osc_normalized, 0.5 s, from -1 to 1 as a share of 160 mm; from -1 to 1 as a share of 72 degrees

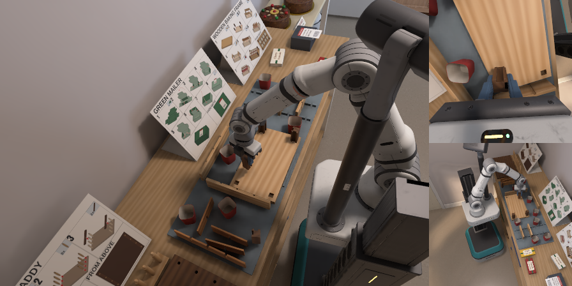R 66 468 113, 0 0 -100, -42 -91 0, 28. Base. Camera -515 263 1033, 54 30 -79, 30 -94 -15

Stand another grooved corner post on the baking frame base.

[-0.345, 0.164, -0.050, 0.002, 0.001, 0.195, 0.72, 0.000, 0.000, 0.000]
